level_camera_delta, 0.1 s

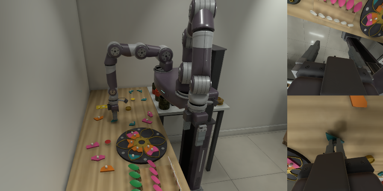R -210 741 1114, 1 100 0, -32 0 95, 12. L 201 477 592, 0 100 0, -25 0 97, 94. Base. Camera 1574, 0 45 89, 100 0 0

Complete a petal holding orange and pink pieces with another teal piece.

R503482497500487500496 L500500500 B500500500
